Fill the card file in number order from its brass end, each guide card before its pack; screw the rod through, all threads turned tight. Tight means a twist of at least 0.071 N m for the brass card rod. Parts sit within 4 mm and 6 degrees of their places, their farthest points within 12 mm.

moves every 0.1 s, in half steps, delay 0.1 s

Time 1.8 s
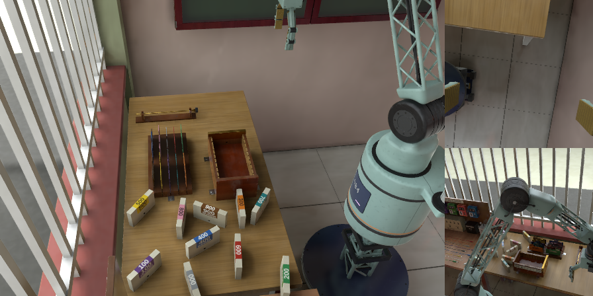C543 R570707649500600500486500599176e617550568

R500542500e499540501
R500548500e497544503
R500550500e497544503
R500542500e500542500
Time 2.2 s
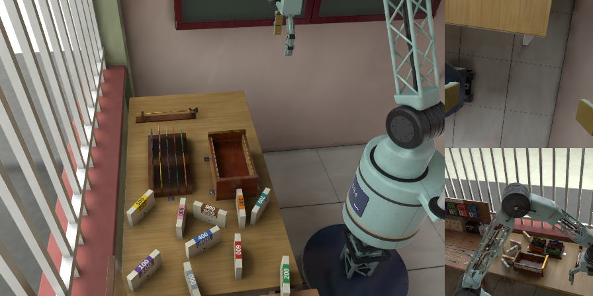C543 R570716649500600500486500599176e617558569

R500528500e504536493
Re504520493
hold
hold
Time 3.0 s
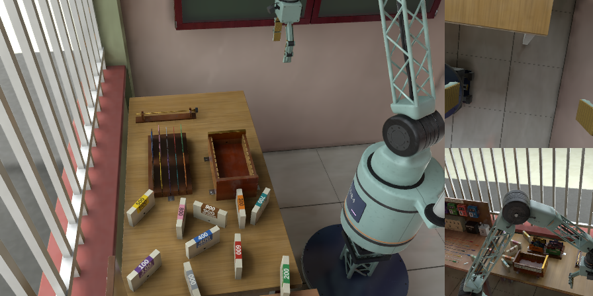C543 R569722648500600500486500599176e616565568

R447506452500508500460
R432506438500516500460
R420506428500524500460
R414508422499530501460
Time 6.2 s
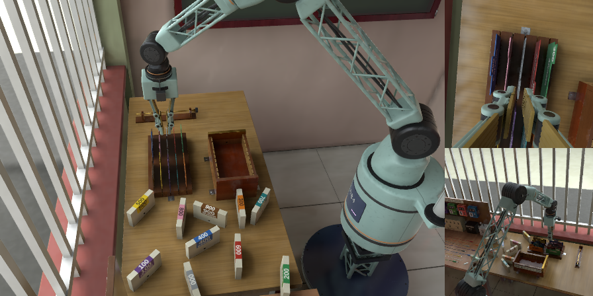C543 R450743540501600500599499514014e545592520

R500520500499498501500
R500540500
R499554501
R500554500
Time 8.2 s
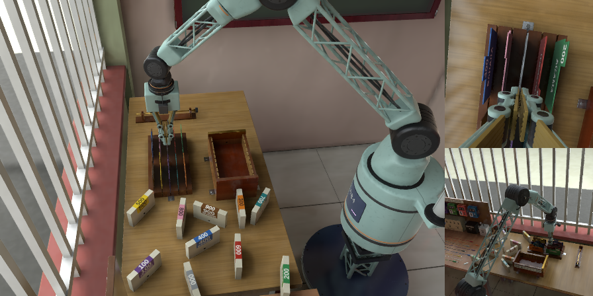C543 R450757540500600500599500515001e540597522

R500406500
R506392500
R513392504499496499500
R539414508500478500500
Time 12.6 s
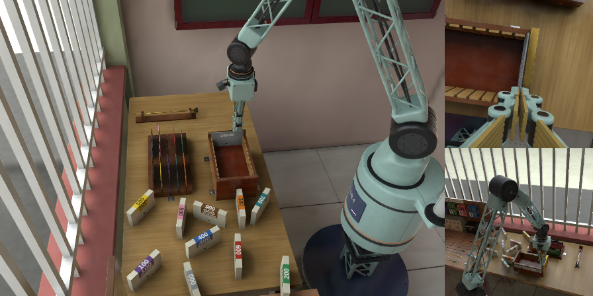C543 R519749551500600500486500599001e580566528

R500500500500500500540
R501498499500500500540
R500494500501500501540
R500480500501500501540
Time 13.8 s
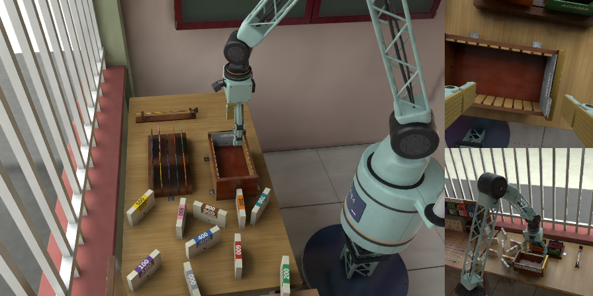C543 R515738531500600501485499599137e586561514

R474508388496494499500
R473508387494494500500
R474508388
R474508385496496502500
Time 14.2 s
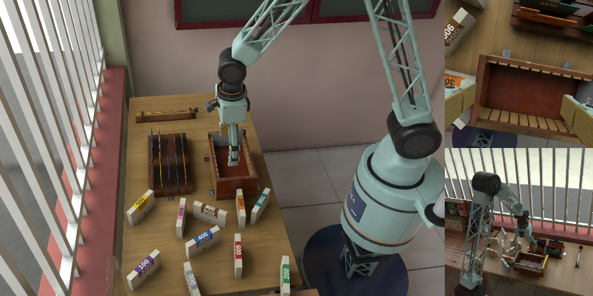C543 R509739507500600502480498598137e582562501

R474508385496494502500
R473508387494494500500
R474508388494496500500
R476510387494496500500
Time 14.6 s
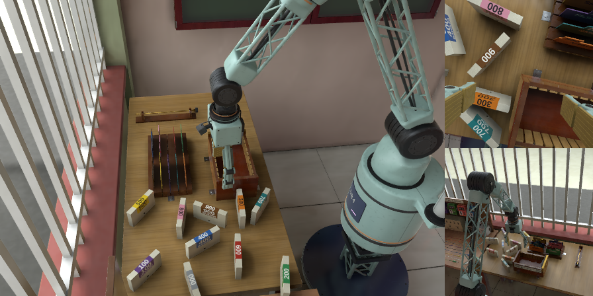C543 R504741482500600502477498597137e578565488

R474508385494494500500
R473508387496494502500
R473508387496496502500
R476508387494496500500
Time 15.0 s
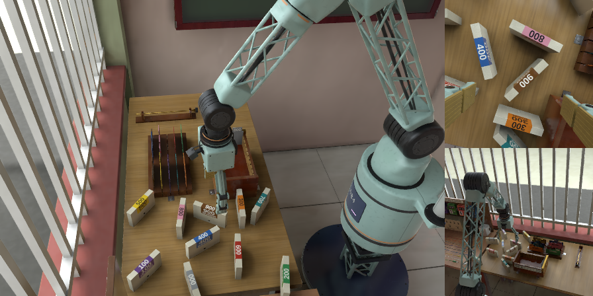C543 R498742457500600502474498596137e573569475

R473508387494494500500
R473510387496494502500
R473508387496496502500
R474512388496496502500
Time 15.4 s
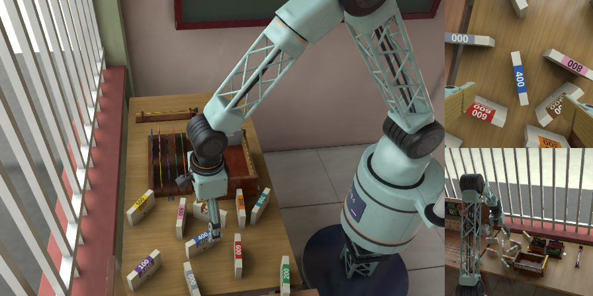C543 R493744433500600502470498595137e569574462

R475514391496496502500
R477522401496496502500
R478534410496496502500
R482550430
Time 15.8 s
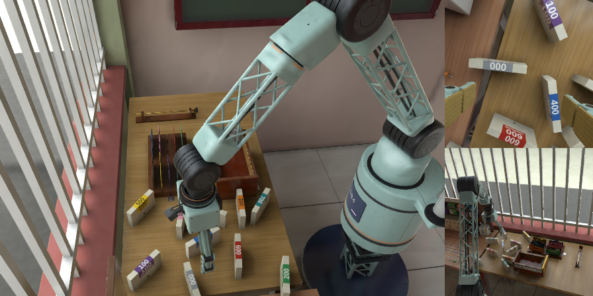C543 R487746410500600502468498595137e564582448

R488558451496498502500
R493556475
R497544492
R499524501
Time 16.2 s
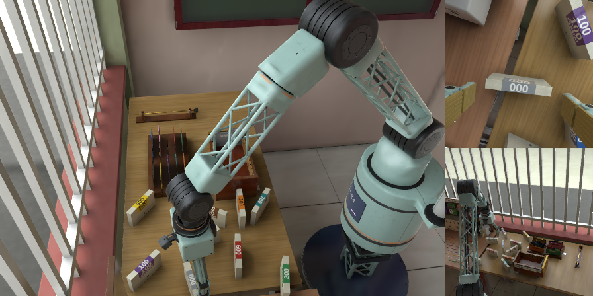C543 R485757398500600502466499594137e558591439

hold
hold
hold
R500514500
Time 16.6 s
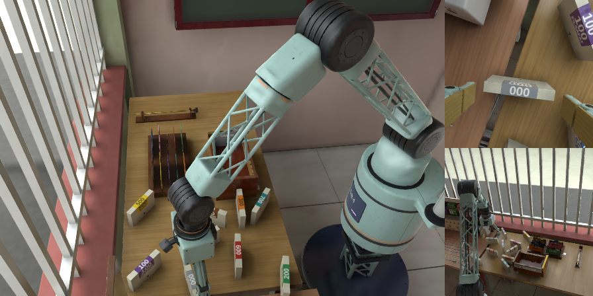C543 R485760398500600500466500594137e557592439

R500524500
R500530500
R500524500
R500514500
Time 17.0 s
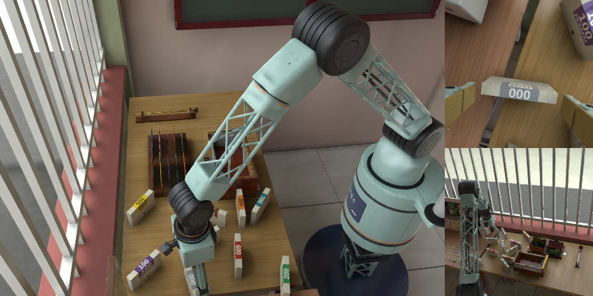C543 R485765398500600500466500594137e555594438

hold
hold
hold
R500500500500500500480
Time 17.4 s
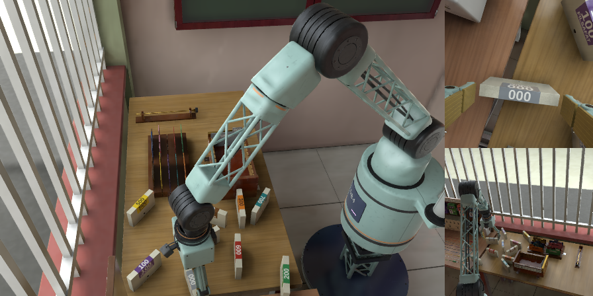C543 R485766398500600500466500594137e555595438

hold
hold
hold
hold
hold
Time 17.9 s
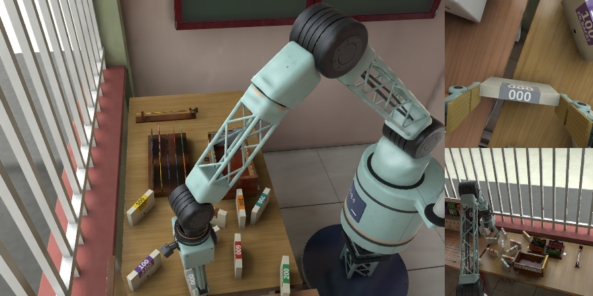C543 R485766398500600500466500594121e555595438

R500496500
R500480500500500500496
R500458503
R502430510
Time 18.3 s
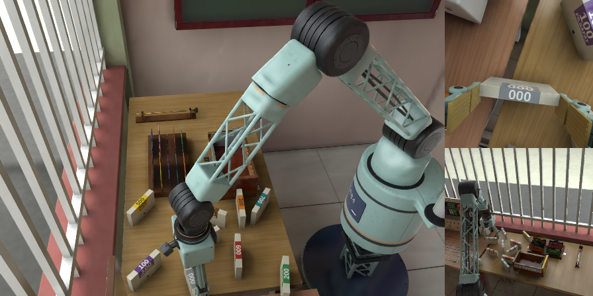C543 R485764398500600500466500594120e555594438

R504410520500502500500
R508402536499510499500
R511410553499518499500
R514428574500528497500
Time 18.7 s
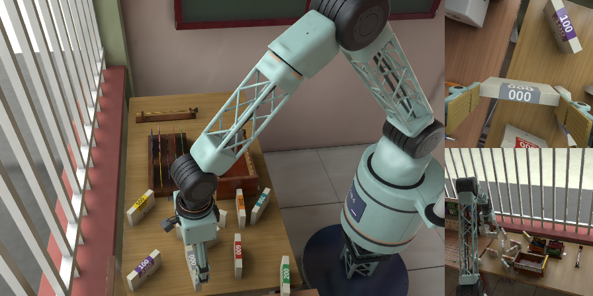C543 R486745404499600499471501596120e564584446

R516446593500538497500
R518470608500542497500
R521486614500542497500
R521498614501542499500
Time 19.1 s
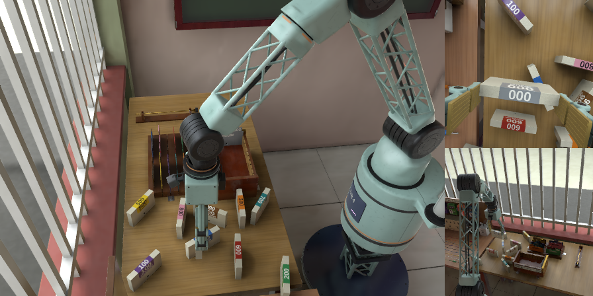C543 R490734425499600497499503600120e572573460

R521500614503544497500
R520500615503544497500
R520500615501542499500
R521502616503542500500
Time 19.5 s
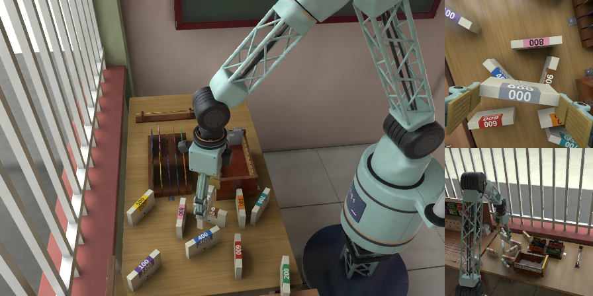C543 R494734450498600496532505595120e576567474

R520502615503542500500
R520502615503544500500
R521502616503544500500
R521500616503542500500
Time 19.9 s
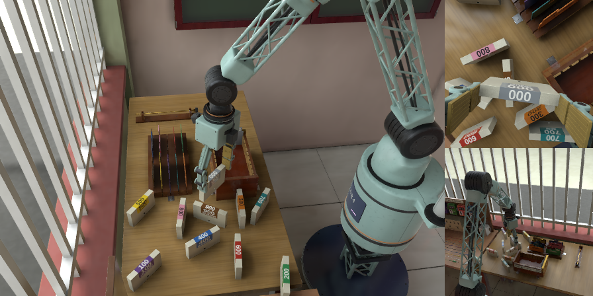C543 R499735478496600495564507577120e582562490

R520500615504542498500
R520502615504544498500
R520502615503544500500
R521500616503544500500
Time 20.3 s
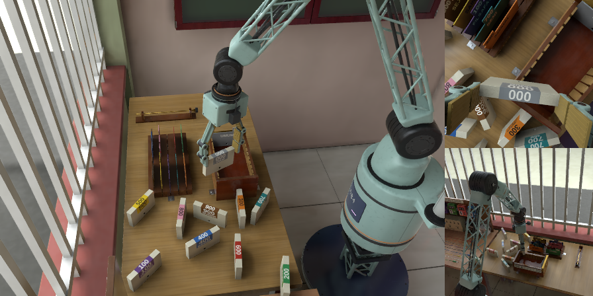C543 R503735500495600495583507556120e584561499

R520500615503542500500
R520502615504542498500
R520504612506540500500
R518506602506530500500
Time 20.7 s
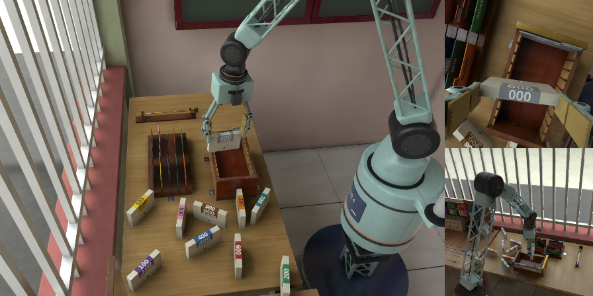C543 R508735525493600496596508527120e588560511

R516508590506520500500
R512514567504510498500
R508516542504504498500
R502512518
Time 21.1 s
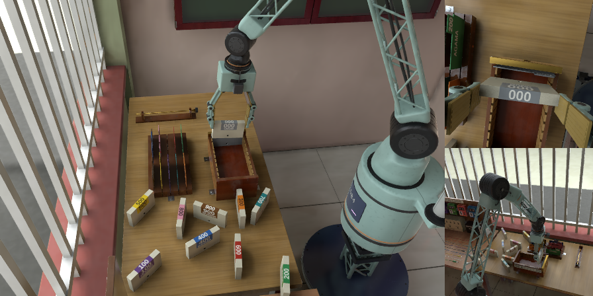C543 R511737542493600497599508514120e588560520

hold
hold
R499500501
R499500501
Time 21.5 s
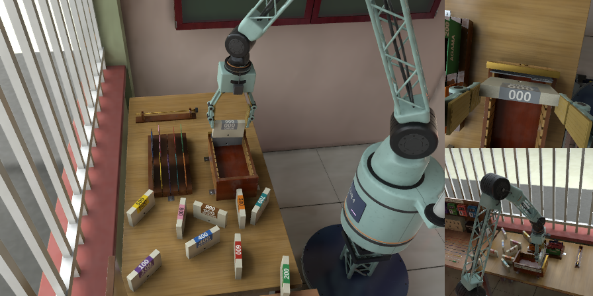C543 R511738543493600499599507514120e587561521

hold
R500506503
R500520506501500501500
R502530507
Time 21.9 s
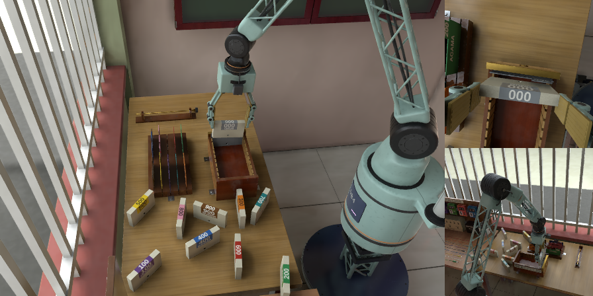C543 R511739543493600499599507514120e587561521

R505532507
R502528504501500499500
R499524501501500496500
R494522500502500491500
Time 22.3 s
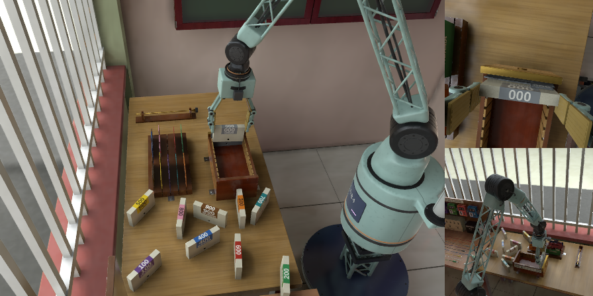C543 R512746545493600500599507514120e582564523

R492526500501500490500
R493528499501500493500
R497530500
R499526499
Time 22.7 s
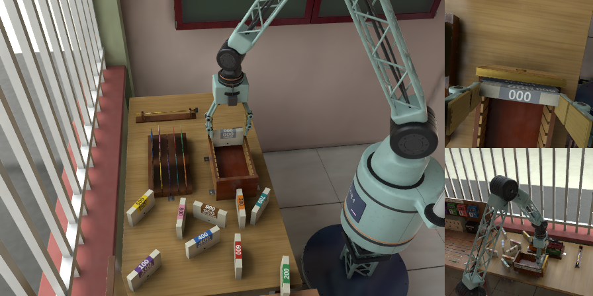C543 R510752545500600500599500514120e574569524

R500518500
R500508500
hold
hold
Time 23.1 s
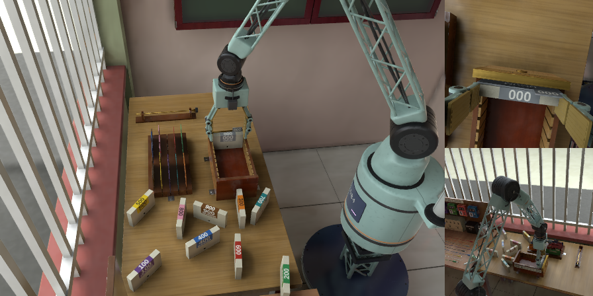C543 R510755545500600501599500514120e571571525

hold
hold
R500500500500500500511
hold
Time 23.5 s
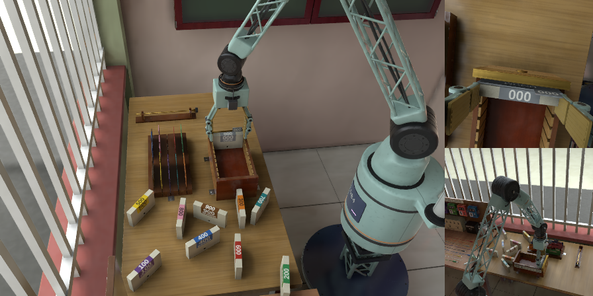C543 R510755545499600501599501514120e572571525

hold
hold
R500498500
R500494500
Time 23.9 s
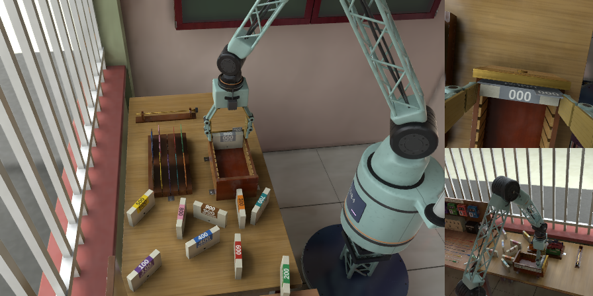C543 R510755545500600501599500514131e571571525

R500472500
R500438500
R501434499
R500466500
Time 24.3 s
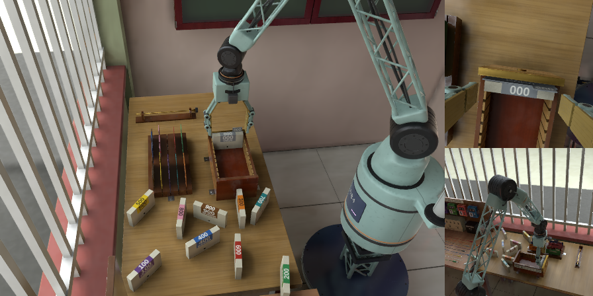C543 R511744544499600501599501514131e579566522

R497496500
hold
R500500500
R496494499500500500460
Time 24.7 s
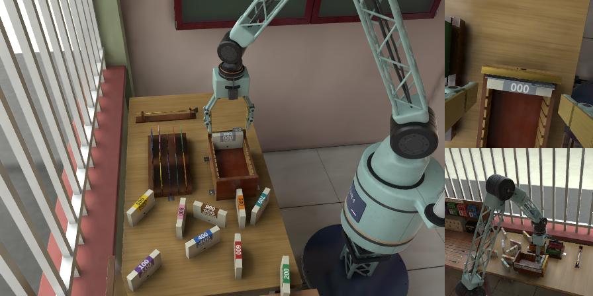C543 R510744544499600501599500514132e579566522

R488480492500500500460
R469474480500500500460
R447480466500500500460
R428490457500500500460
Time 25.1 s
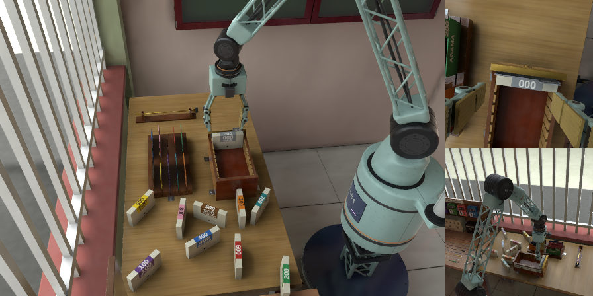C543 R505740542499600501599501514101e580565520

R420500452500500500460
R415506448499500501460
R411512444497500503460
R409514442497500503463
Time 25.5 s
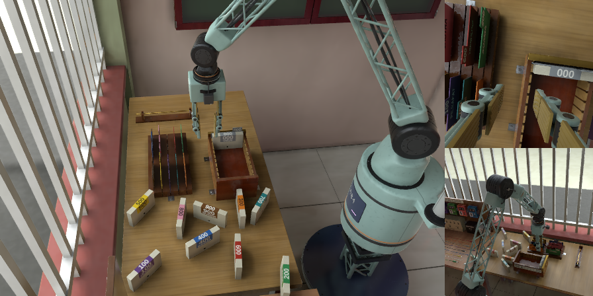C543 R488740531500600501599499514044e570570515

R408516444
R409518445
R414518446
R422526452
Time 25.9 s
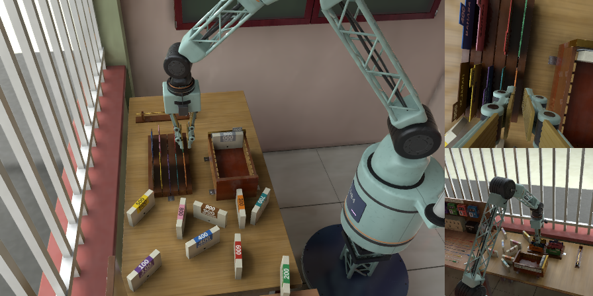C543 R468743518501600501599499514014e557579509

R431532460
R450536471
R474538484
R491528495
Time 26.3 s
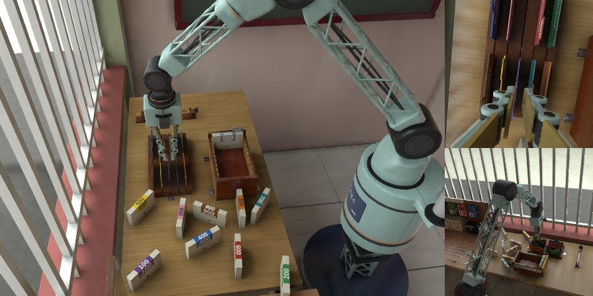C543 R455751510501600501599499514014e544590504

hold
hold
R499498501499500501500
hold
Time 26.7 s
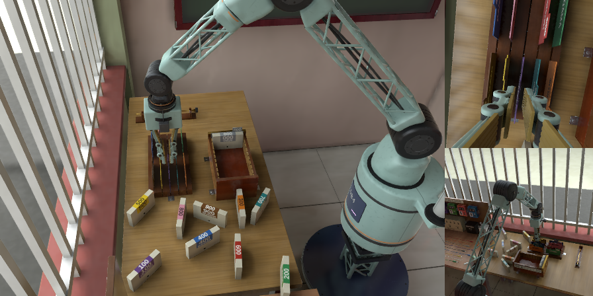C543 R455752510500600500599500514014e544590504

hold
R501512499
R500524500
R500528500
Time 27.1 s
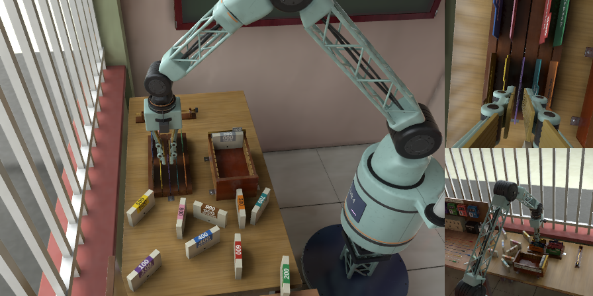C543 R455754510500600500599500514014e543591505

R500522500
R500512500
R500506500
hold
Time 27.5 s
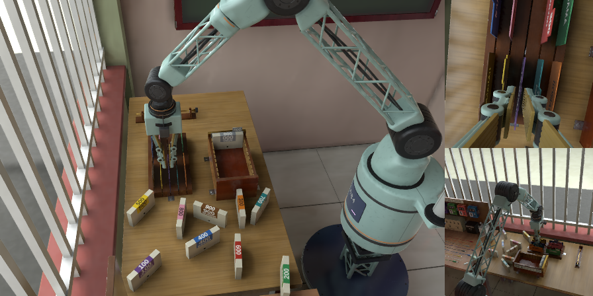C543 R454758510500600500599500514014e541593505

hold
R500500500500500500486
hold
hold
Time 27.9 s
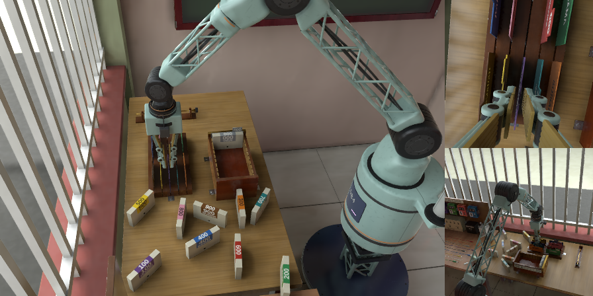C543 R454758510500600500599500514009e541593505

hold
hold
hold
R500496500
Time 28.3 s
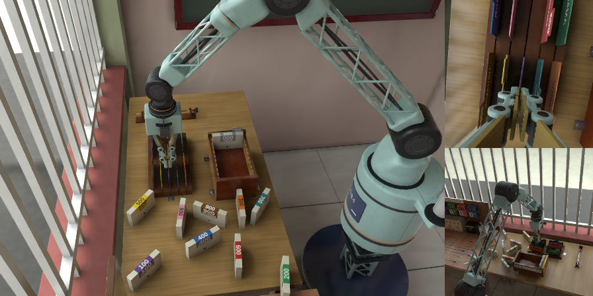C543 R454758510500600500599500514001e541593505

R500480500
R500458500
R501430501
R501408501
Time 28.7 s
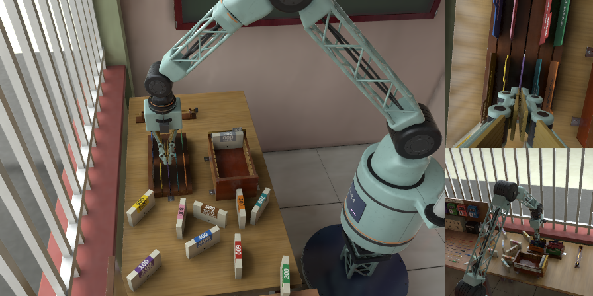C543 R454749510499600500599501514001e546589504

R507394504499498499500
R513394506500494497500
R528408517501474499500
R544430526503456500500
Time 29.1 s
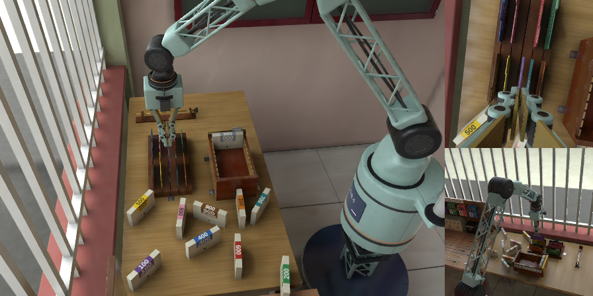C543 R457729511499600500598501519001e555581504

R561460537503446500500
R569482540504442498500
R570500542504440498500
R573504542504440498500
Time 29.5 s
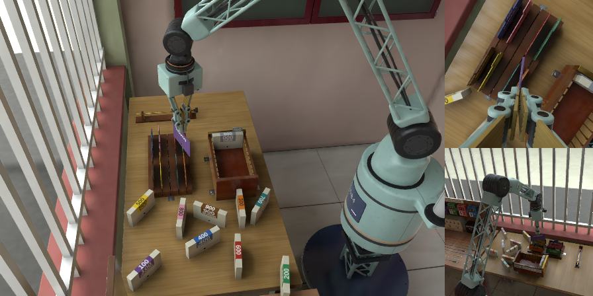C543 R470722519497600501582502557001e568571507

R573506542504442498500
R573506542504442498500
R572506543503442500500
R573506542503442500500
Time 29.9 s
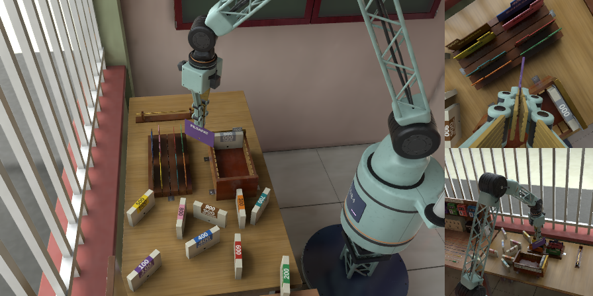C543 R486723528495600502548501588001e579564510

R573506542503440500500
R573508542503442500500
R570510542501446499500
R566512538501452499500
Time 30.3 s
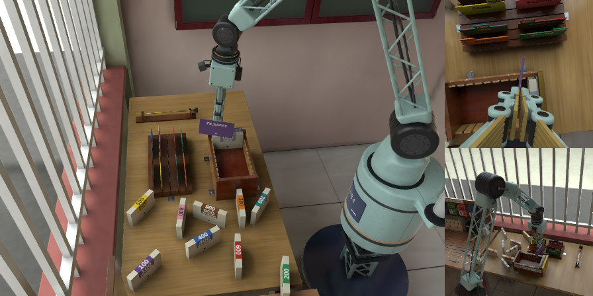C543 R504725539492600499501501600001e592558516

R551516530503468497500
R534518520503486497500
R515512508
hold
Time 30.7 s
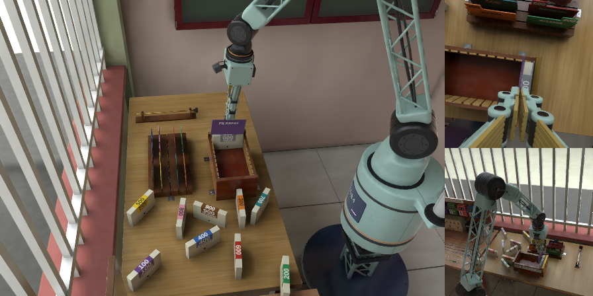C543 R512728543492600498486501599001e595557519

R499500499
R497502500500500500500
hold
hold
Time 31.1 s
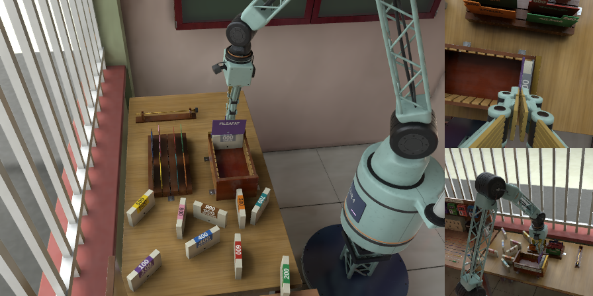C543 R512728543493600499486500599001e594558519

R501512501
R500526503
R500534503
R500532503
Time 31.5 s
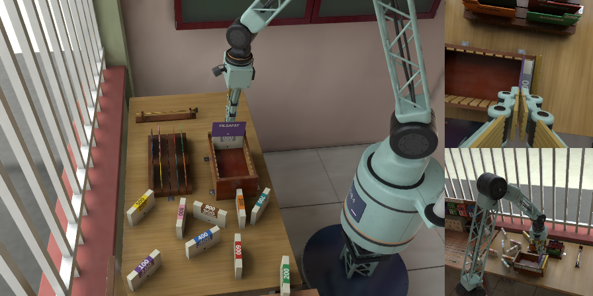C543 R512733544493600499486500599001e591559520

R504530501
R504530501
R500526500501500496500
R494522500501500493500
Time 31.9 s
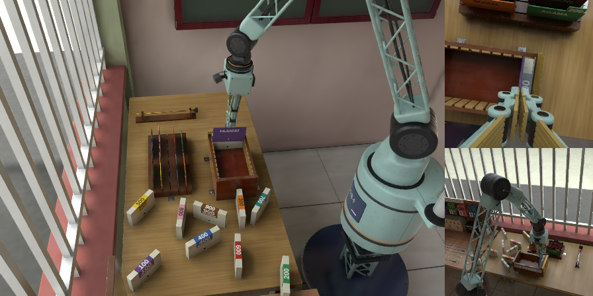C543 R513739544493600499486500599001e588561521

R491526498502500491500
R493528499503500494500
R493530499
R497530500
